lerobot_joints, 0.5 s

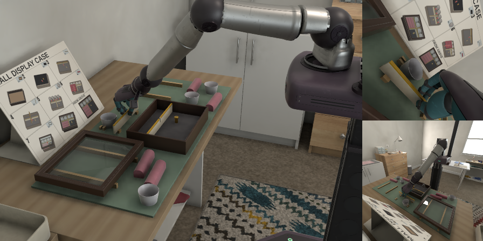R joints -26 82 -34 71 31 -3 -10, 720 -11 846, 7 -38 -92, 100 3 7, 0, tips 15 39 124, 23 53 125, 6 53 125, -10 42 56, -22 42 51. Torso joints 818. Base. Camera 55 1248 1599, 30 -82 -49, -94 -34 0
{"j1.pos": -26.0, "j2.pos": 81.7, "j3.pos": -34.3, "j4.pos": 71.1, "j5.pos": 30.7, "j6.pos": -2.7, "j7.pos": -9.6, "grip.pos": 0, "thumb_x.pos": 14.7, "thumb_y.pos": 39.4, "thumb_z.pos": 123.7, "index_x.pos": 23.5, "index_y.pos": 53.4, "index_z.pos": 125.2, "middle_x.pos": 5.5, "middle_y.pos": 53.4, "middle_z.pos": 125.2, "ring_x.pos": -10.3, "ring_y.pos": 42.2, "ring_z.pos": 56.0, "little_x.pos": -21.9, "little_y.pos": 41.7, "little_z.pos": 51.0, "t1.pos": 818.4, "forward.pos": 0.0, "left.pos": 0.0, "turn_left.pos": 0.0}

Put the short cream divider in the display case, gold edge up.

{"j1.pos": -20.5, "j2.pos": 68.3, "j3.pos": -24.8, "j4.pos": 80.7, "j5.pos": 20.8, "j6.pos": -6.3, "j7.pos": -16.9, "grip.pos": 0, "thumb_x.pos": 19.1, "thumb_y.pos": 67.6, "thumb_z.pos": 109.5, "index_x.pos": 20.5, "index_y.pos": 38.7, "index_z.pos": 118.4, "middle_x.pos": 4.9, "middle_y.pos": 38.5, "middle_z.pos": 116.3, "ring_x.pos": -10.5, "ring_y.pos": 42.5, "ring_z.pos": 55.8, "little_x.pos": -21.5, "little_y.pos": 41.7, "little_z.pos": 50.9, "t1.pos": 818.4, "forward.pos": 0.1, "left.pos": 0.0, "turn_left.pos": 0.0}
